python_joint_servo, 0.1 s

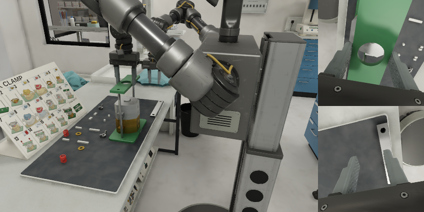R joints 125 48 -121 131 -72 15 76, 411 -320 965, 0 0 -100, -100 -6 0, 40. L joints 128 1 -103 103 -68 34 108, 433 -3 1067, 0 0 -100, 100 5 0, 58. Torso joints 678. Base. Camera 46 827 1386, 26 -87 -43, -96 -28 0
right.servo_j([2.189, 0.839, -2.112, 2.293, -1.263, 0.257, 1.321])
right.gripper.move(0.040)
left.servo_j([2.240, 0.018, -1.800, 1.804, -1.185, 0.598, 1.882])
left.gripper.move(0.058)
torso.move(0.678)
base.move(0.000, 0.000, 0.000)

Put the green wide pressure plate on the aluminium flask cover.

right.servo_j([2.189, 0.840, -2.112, 2.295, -1.263, 0.256, 1.323])
left.servo_j([2.242, 0.018, -1.798, 1.804, -1.186, 0.600, 1.884])
left.gripper.move(0.048)
